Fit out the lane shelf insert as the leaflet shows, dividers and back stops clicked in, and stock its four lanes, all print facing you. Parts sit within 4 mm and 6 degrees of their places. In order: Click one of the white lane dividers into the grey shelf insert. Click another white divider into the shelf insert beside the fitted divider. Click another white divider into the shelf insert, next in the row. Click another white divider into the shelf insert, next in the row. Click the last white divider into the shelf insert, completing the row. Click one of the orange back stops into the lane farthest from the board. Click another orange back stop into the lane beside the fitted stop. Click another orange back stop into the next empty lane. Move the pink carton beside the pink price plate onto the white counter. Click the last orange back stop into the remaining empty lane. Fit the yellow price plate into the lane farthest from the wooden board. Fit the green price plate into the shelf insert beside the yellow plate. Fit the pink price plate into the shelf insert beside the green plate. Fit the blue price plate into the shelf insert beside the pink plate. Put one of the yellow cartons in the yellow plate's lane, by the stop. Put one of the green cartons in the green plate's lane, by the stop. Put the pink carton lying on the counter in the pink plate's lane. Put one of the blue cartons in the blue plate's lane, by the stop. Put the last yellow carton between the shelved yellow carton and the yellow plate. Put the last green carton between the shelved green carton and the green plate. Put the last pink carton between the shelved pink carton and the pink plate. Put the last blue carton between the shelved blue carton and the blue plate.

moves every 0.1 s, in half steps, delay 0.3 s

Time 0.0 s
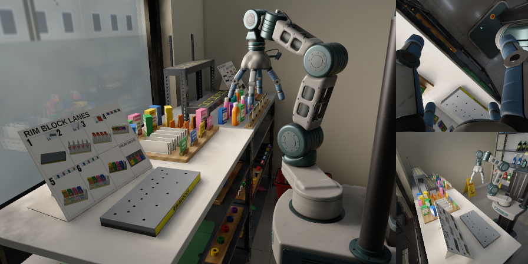C518 R550558532500600500467500406160t500407658i593500658m500593658r407500658e592523482

hold
R500494500
R500480500e500482500
R500464500e500464500
R500452500e500454500
R500448500e498454502
R500450500e498456502
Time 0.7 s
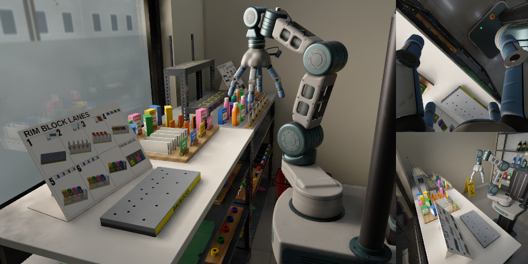C518 R550555532500600500467500406160t500407658i593500658m500593658r407500658e592522482

R500458500e500458500
R500472500e504460496
R500488500e504474496
hold
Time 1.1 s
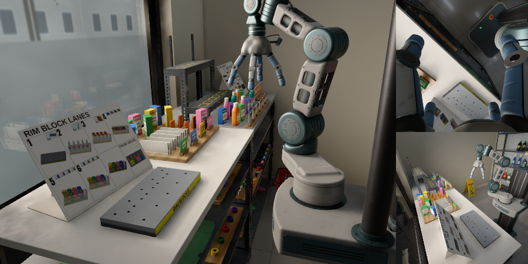C518 R550544532500600500467500406160t500407658i593500658m500593658r407500658e591512483

hold
hold
hold
hold
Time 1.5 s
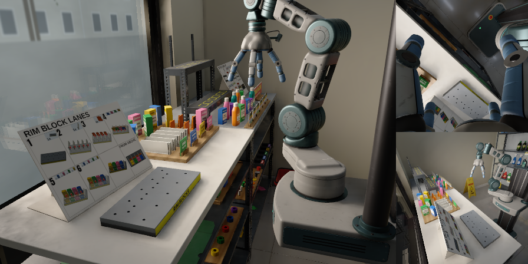C518 R550542533500600500467500406160t500407658i593500658m500593658r407500658e592507482

B500500498
B500500494
B500500488
B501500482
B501500476
B501500470
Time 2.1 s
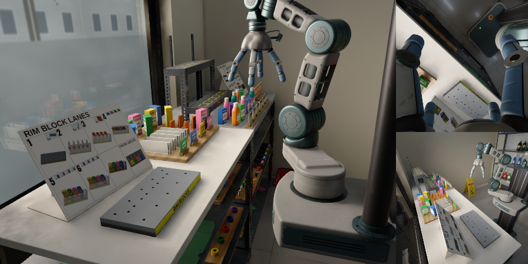C518 R551541533500600500466500406160t500407658i593500658m500593658r407500658e592507482

B501500465
B501500460
B501500455
R502500500 B502500450
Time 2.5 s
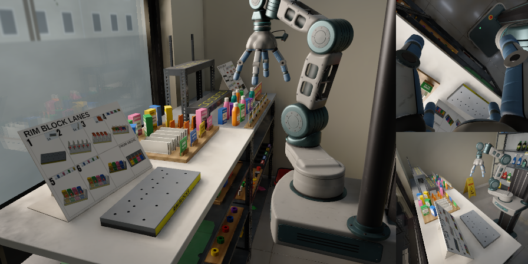C518 R557541536500600500460500408160t500407658i593500658m500593658r407500658e594507483

B502500445
B502500441
B502500437
B502500434
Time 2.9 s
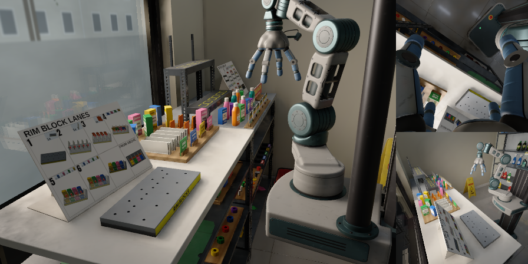C518 R569541541500600500447500415160t500407658i593500658m500593658r407500658e599507483

B502500430
B502500427
B502500424
B503500421
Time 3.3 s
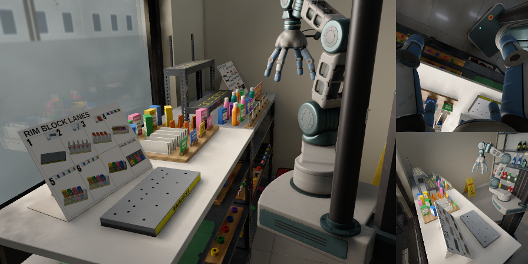C518 R586542545500600500432500427160t500407658i593500658m500593658r407500658e604507483

R502498500 B503500419
B503500418
B503500417
B502500416
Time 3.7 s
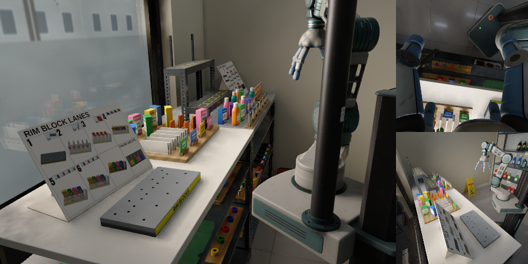C518 R608541546500600500417500444160t500407658i593500658m500593658r407500658e611507480

B502500416
B503500416
B503500416
B503500417
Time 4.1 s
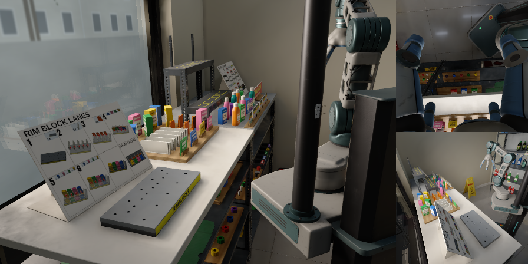C518 R632541540500600500405500467160t500407658i593500658m500593658r407500658e618507477

B503500419
B502500421
B502500423
B503500425
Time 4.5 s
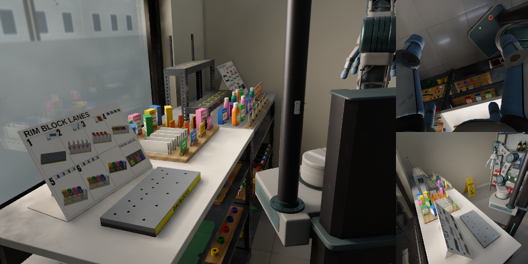C518 R653541529500600500400500493160t500407658i593500658m500593658r407500658e624507471

B503500428
B502500432
R498500500 B502500436
B502500439
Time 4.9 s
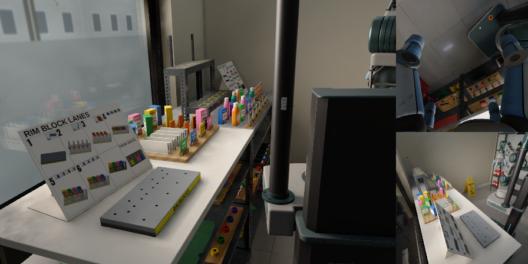C518 R670541514500600500401500517160t500407658i593500658m500593658r407500658e627507465

B502500444
B502500449
R500500500 B502500454
B501500458
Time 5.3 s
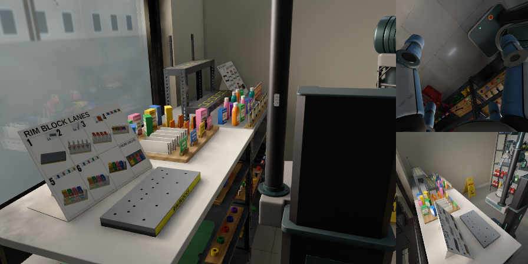C518 R681541499500600500407500536160t500407658i593500658m500593658r407500658e629507459

B501500463
B501500469
B501500475
B501500481
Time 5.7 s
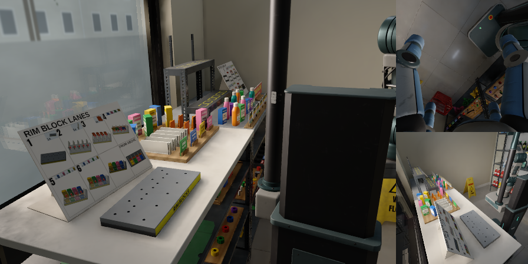C518 R687541486500600500413500549160t500407658i593500658m500593658r407500658e630507454

B501500486
R500500502 B500500492
B501500497
B510500500
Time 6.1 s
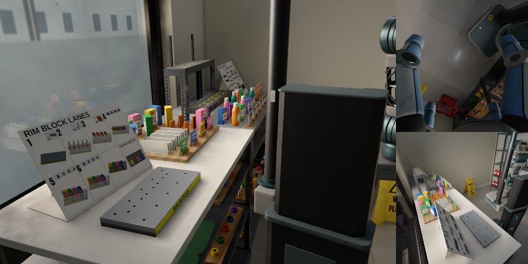C518 R689541479500600500417500556160t500407658i593500658m500593658r407500658e630507452

B523500501
B536500500
B547500499
B554500499
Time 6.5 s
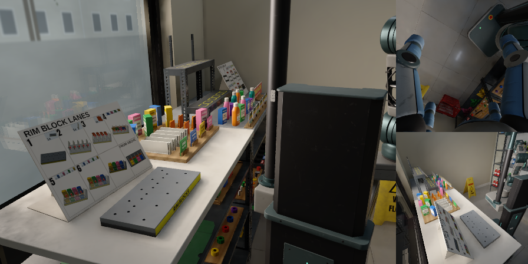C518 R690541478500600500418500558160t500407658i593500658m500593658r407500658e631507453

B557500499
B557500499
B553500499
B545500500
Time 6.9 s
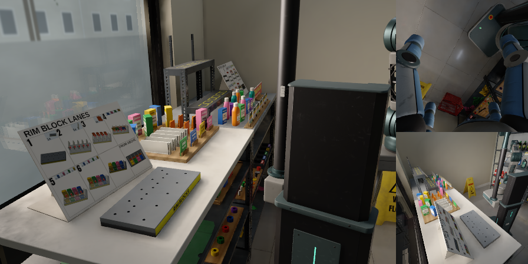C518 R700541493500600500418500558160t500407658i593500658m500593658r407500658e642507469

B534500500
B521500500
hold
B501500504
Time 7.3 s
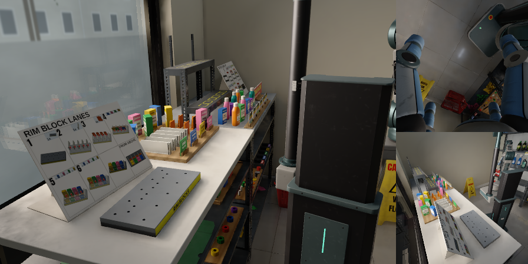C518 R714542513500600500418500558160t500407658i593500658m500593658r407500658e655507488

B501500510
B502500517
B503500523
B504500529
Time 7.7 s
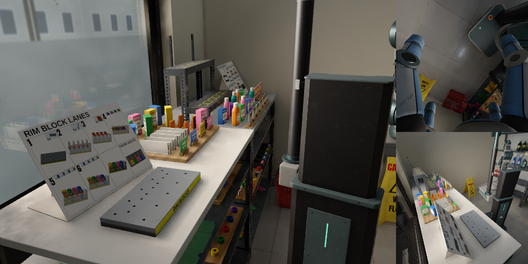C518 R718541518500600500418500558160t500407658i593500658m500593658r407500658e659507492

B505500533
R500500502 B505500538
B506500543
B507500548
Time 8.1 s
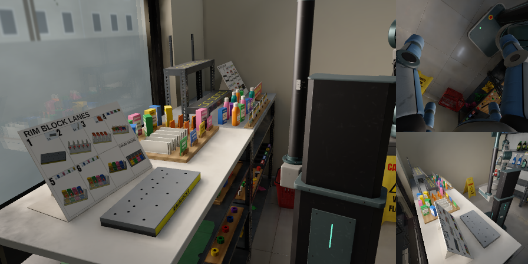C518 R718541525500600500415500553160t500407658i593500658m500593658r407500658e659507496

R500500502 B508500552
R500500502 B509500557
B509500561
B510500565
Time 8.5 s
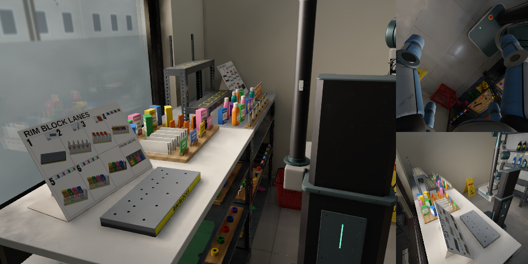C518 R715541538500600500409500542160t500407658i593500658m500593658r407500658e661507503

B510501568
R500500502 B511501572
B511501575
B512501577
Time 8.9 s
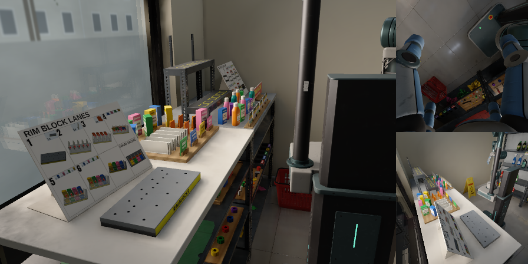C518 R706541560500600500403500523160t500407658i593500658m500593658r407500658e661507513

B512501579
B512501581
B512501582
B513501583
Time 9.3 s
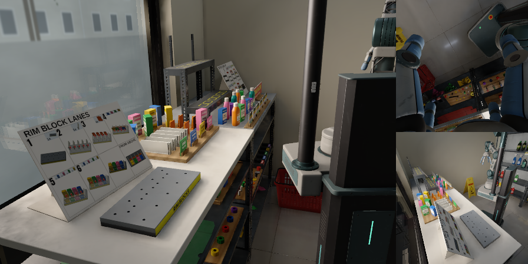C518 R692541582500600500400500500160t500407658i593500658m500593658r407500658e658507525

B513501583
B512501584
B512501584
B513501583
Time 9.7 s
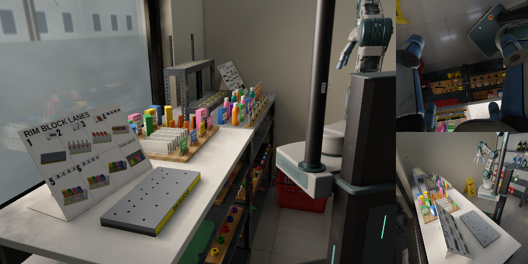C518 R671541601500600500403500475160t500407658i593500658m500593658r407500658e652507538

B513501581
B512501580
B511501578
B511501575
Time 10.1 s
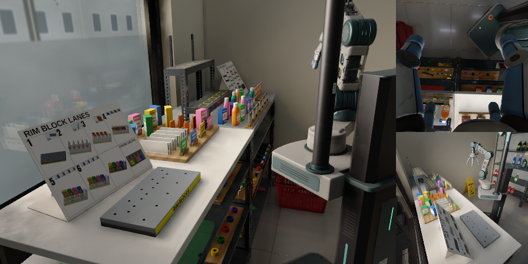C518 R648541613500600500411500453160t500407658i593500658m500593658r407500658e643507549

B511501572
B511501569
B510501566
B509501562
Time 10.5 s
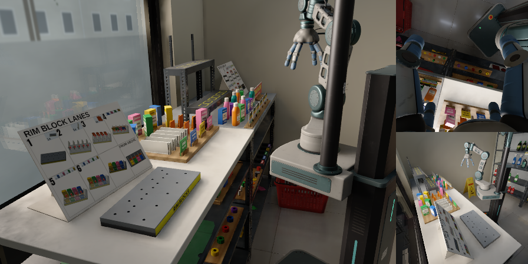C518 R618541620500600500428500431160t500407658i593500658m500593658r407500658e633507557

B509501558
B509501554
R500500500 B508501550
B506501545
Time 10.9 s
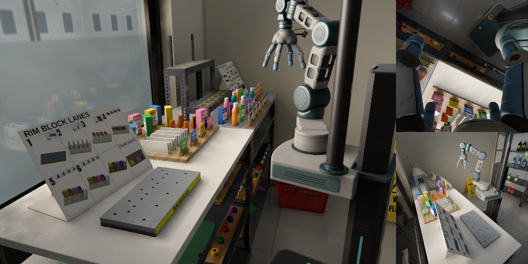C518 R597541621500600500441500419160t500407658i593500658m500593658r407500658e622507561

B505501539
B505501534
B505501529
R500500500 B504501523
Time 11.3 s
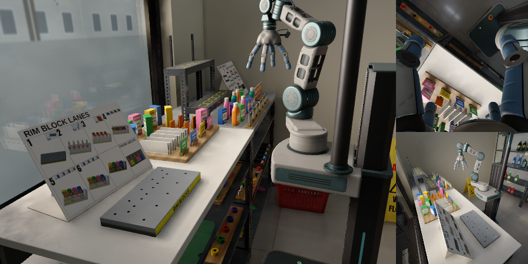C518 R577541617500600500457500410160t500407658i593500658m500593658r407500658e614507563

R502500500 B502501517
B501501512
B501501507
B505501502
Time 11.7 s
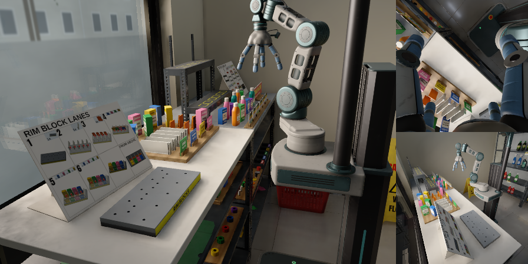C518 R567541614500600500466500406160t500407658i593500658m500593658r407500658e608507563

B516501500
B529500498
B535500494
B530500494
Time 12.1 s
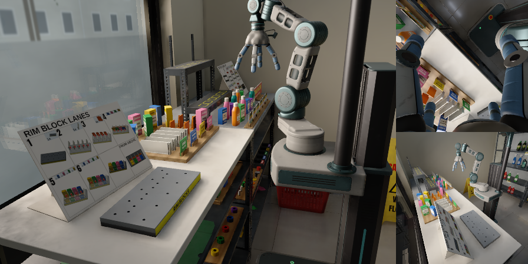C518 R564541613500600500468500405160t500407658i593500658m500593658r407500658e607507563

B516500496
hold
hold
hold
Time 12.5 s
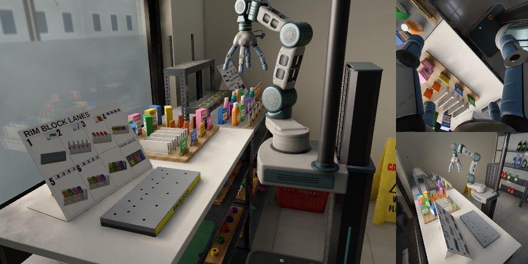C518 R552542617500600500469500405160t500407658i593500658m500593658r407500658e594507568

hold
hold
hold
hold
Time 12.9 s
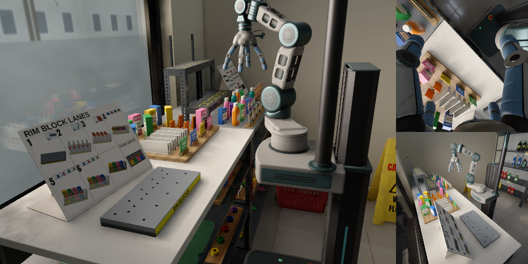C518 R551541618500600500467500405160t500407658i593500658m500593658r407500658e593507568

hold
hold
R498486498506500503500t500503500i497500500m500497500r503500500
R492472495511500507500t500512500i488500500m500488500r512500500
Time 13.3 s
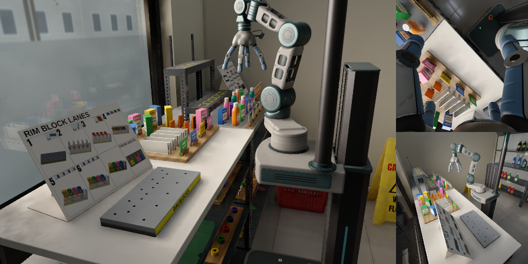C518 R551541618500600500468500405160t500407658i593500658m500593658r407500658e593507568

R479464486515500511500t500512500
R462468478519502514500t500511499i489500499m500489499r511500499
R437484468520506520500t500511499i490500499m500490499r510500499
R418502458522510524500t500512500i489500500m500489500r511500500
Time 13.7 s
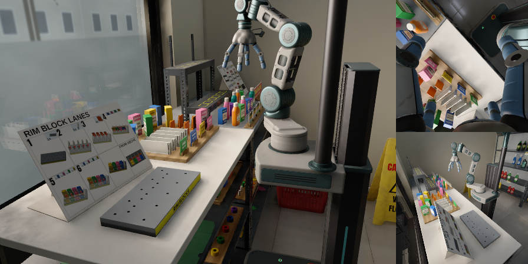C518 R550539617498600504468503405158t500412658i589500658m500589658r411500658e594507567

R410520451515514528500t500513500i488500500m500488500r512500500
R406534449509514529500t500513500i488500500m500488500r512500500
R406542453500516524500t500512500i488500500m500488500r512500500
R404544453492518519500t500512500i488500500m500488500r512500500
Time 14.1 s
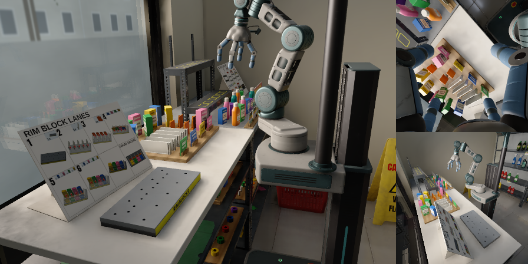C518 R538535612485597519463513408128t500428657i574500657m500574657r426500657e594511560

R404548455489518515500t500512500i488500500m500488500r512500500
R406550455487518511500t500512500i488500500m500488500r512500500
R408550455482520504500t500512500i488500500m500488500r512500500
R408552455480520500500t500512500i488500500m500488500r512500500
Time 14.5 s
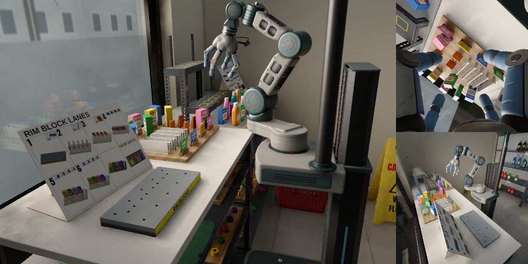C518 R518543601472593524450507414097t500444657i560500658m500560658r440500658e587515549

R407554459480520496500t500512500i488500500m500488500r512500500e432470496
R408556457482522494500t500512500i488500500m500488500r512500500e431470510
R409558459485522493500t500512500i488500500m500488500r512500500
R413560462485522491500t500510500i488500500m500488500r512500500
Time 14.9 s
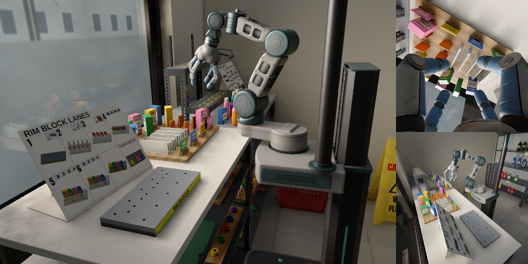C518 R498553592471594517438495422067t500460657i546500658m500546658r454500658e573512542

R415564462487522491500t500505500i488500500m500488500r512500500
R417570464489522491500t500504499i495500498m500495498r505500498
R417574464491522489500t500513495i483500492m500483492r517500492
R419576466491520489500t500503499i495500498m500495498r505500498
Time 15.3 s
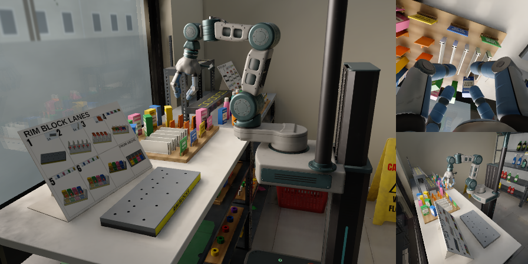C518 R479565583479597509426490434038t500475658i531500658m500531658r469500658e557506545

R421578466493518489500t500506497i487500495m500487495r513500495
R427580469493518489500t500493503i505500504m500505504r495500504
R436584472495514487500t500499500i501500501m500501501r499500501
R448584479497510490500t500494502i507500504m500507504r493500504
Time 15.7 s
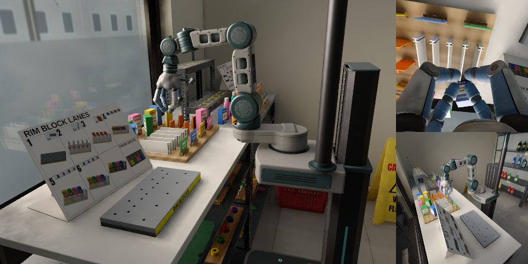C518 R462581575489599504415492447014t500484655i518500653m500518653r482500653e537505549

R469568489499506494500t500497501
R488548497498502496500
R498524502t500499501m500502501
hold
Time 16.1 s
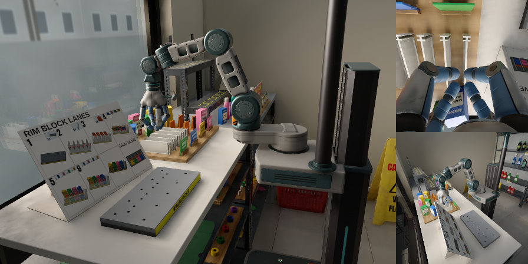C518 R448598568498600501410499457020t500480656i519500655m500519655r481500655e516511551

hold
R502500500
hold
R500506500
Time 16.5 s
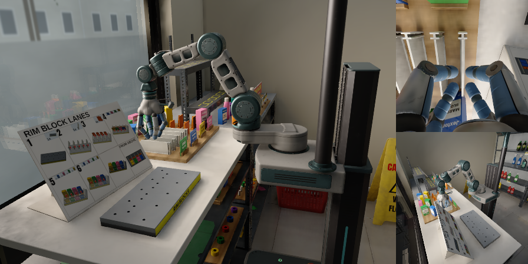C518 R447604568500600500409500458026t500477657i522500657m500522657r478500657e512514552

R502514498
R502526496
R502536496
R502538498
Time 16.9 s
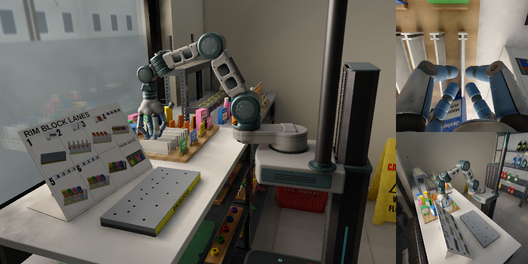C518 R447605568500600500409500457026t500477658i522500657m500522657r478500657e512514552

R500532500
R502522500
hold
R500500500
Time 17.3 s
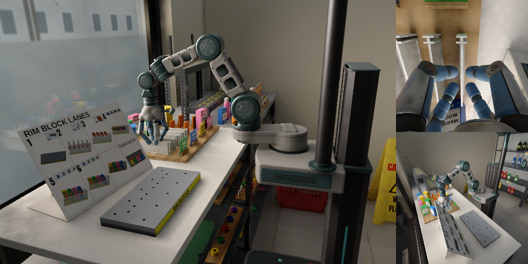C518 R447611567500600500410500457026t500477658i522500657m500522657r478500657e510515552

hold
hold
Rt500505500i496500500m500495500r504500500
hold
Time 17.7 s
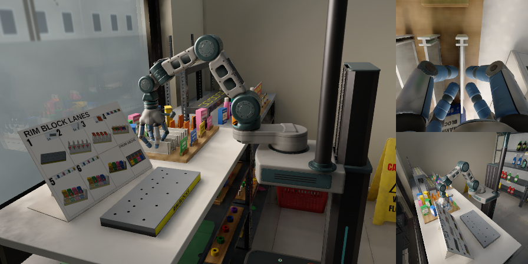C518 R447614567500600500409500457026t500477658i522500657m500522657r478500657e509515552

Rt500505500i496500500m500495500r504500500
Rt500505500i496500500m500495500r504500500
Rt500505500i496500500m500495500r504500500
Rt500505500i496500500m500495500r505500500
Rt500501500i495500500m500497500r505500500
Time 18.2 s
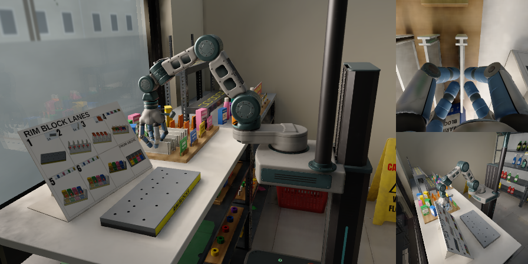C518 R447614567500600500410500457017t500482658i518500657m500518657r482500657e509515552

Rt500502499i499500500m500498499r501500500
Rt500512493i484500491m500482490r516500491
Rt500523486i469500478m500468477r530500478
Rt500528480i461500468m500460467r539500468
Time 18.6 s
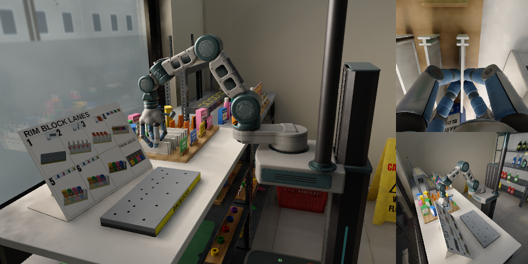C518 R447614567500600500410500457010t500486658i515500658m500515658r486500658e509515552

hold
R500490500t500526482i463500470m500462469r536500470
R500474500
R505456492
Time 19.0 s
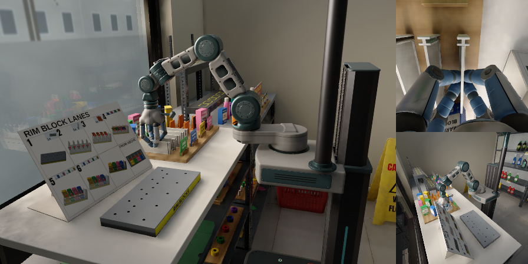C518 R447614567500600500410500457003t500489656i512500656m500511656r489500656e509515552

R512442477500500502500
R523436452
R533438429
R541448409500500500500
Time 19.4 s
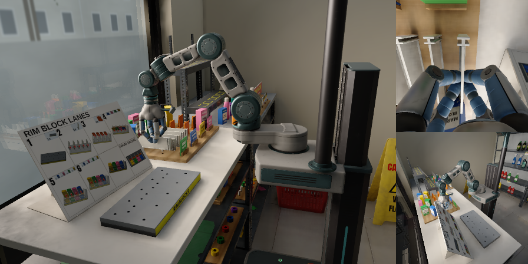C518 R448608566500600500409500458003t500489656i512500656m500511656r489500656e511514552

R541460401500500502500
R538468397
R528476392500500500500
R516482389500500500500
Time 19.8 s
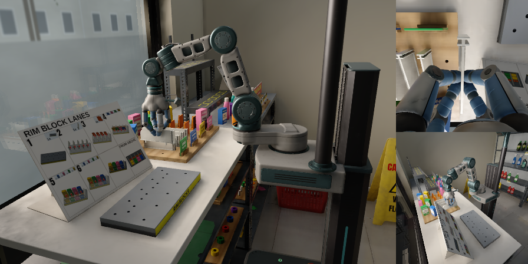C518 R455596550498600500409498458003t500489656i512500656m500511656r489500656e523508544

R509486386
R503488386498500502500
R497492385
R491496387
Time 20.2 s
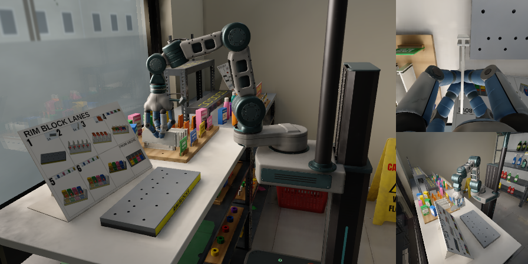C518 R460591530497600501409497458003t500489656i512500656m500511656r489500656e531506534

R487498386498500502500
R483500386
R482502388
R482506388498498500500
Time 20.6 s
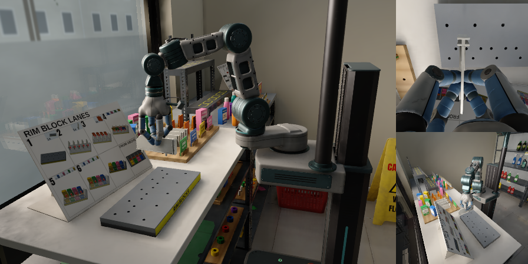C518 R459589503496600500409497458003t500489656i512500656m500511656r489500656e530507524

R482508388
R482510388
R482514388498500500500
R480520390
